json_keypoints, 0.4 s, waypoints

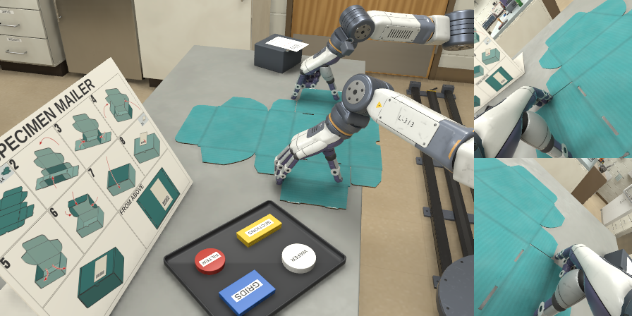R 681 73 798, -10 -4 -99, 94 32 -10, 72, tips 15 -12 123, 15 105 124, 6 44 75, -10 40 66, -21 39 60. L 536 417 799, -8 -3 -100, -94 -32 9, 96, tips 15 12 123, 21 -106 124, 4 -106 125, -13 -107 122, -28 -104 102. Base. Camera 255 1147 1374, 44 -69 -57, -84 -54 0
{"right": {"points": [692.1, 77.7, 917.3, 637.5, 58.5, 802.7, 723.6, 88.1, 793.2], "thumb": [15.1, -12.2, 123.0], "index": [15.0, 105.1, 123.9], "middle": [6.2, 43.6, 74.6], "ring": [-10.0, 39.8, 66.2], "little": [-21.5, 39.2, 59.8]}, "left": {"points": [545.6, 420.7, 919.0, 481.2, 398.3, 804.4, 590.5, 435.9, 794.4], "thumb": [15.1, 12.2, 123.0], "index": [21.1, -105.7, 124.2], "middle": [3.9, -106.2, 125.2], "ring": [-12.5, -106.9, 121.5], "little": [-28.1, -104.4, 102.2]}, "base": [0.0, 0.0, 0.000]}

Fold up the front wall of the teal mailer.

{"right": {"points": [674.1, 76.3, 913.9, 620.4, 57.4, 798.9, 706.2, 86.7, 790.1], "thumb": [14.9, -12.0, 123.1], "index": [15.3, 105.2, 124.3], "middle": [6.3, 43.4, 74.9], "ring": [-10.2, 39.9, 66.0], "little": [-21.2, 38.4, 60.1]}, "left": {"points": [539.1, 423.2, 917.0, 473.9, 400.4, 803.0, 583.1, 437.9, 792.0], "thumb": [15.0, 12.0, 123.1], "index": [21.1, -106.1, 124.5], "middle": [4.7, -105.7, 125.2]}}
